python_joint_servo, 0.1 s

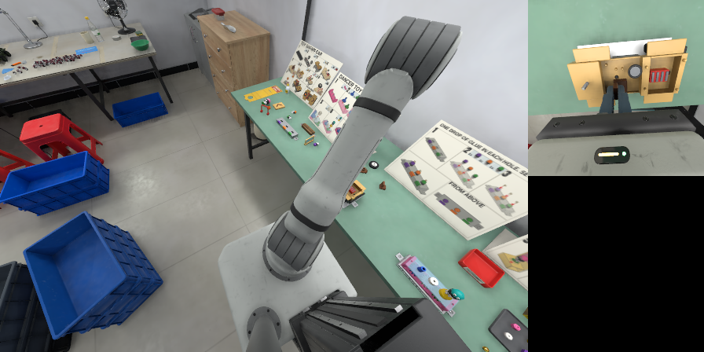R joints 63 32 124 0 24 22, 257 -384 81, 0 -1 -100, -100 -9 0, 7. Torso joints 537. Base. Camera -12 120 757, 51 -24 -83, -42 -91 0
arm.servo_j([1.096, 0.559, 2.162, -0.005, 0.415, 0.390])
arm.gripper.move(0.007)
torso.move(0.537)
base.move(0.000, 0.000, 0.000)

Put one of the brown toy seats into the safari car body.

arm.servo_j([1.097, 0.565, 2.163, -0.004, 0.407, 0.388])
arm.gripper.move(0.000)
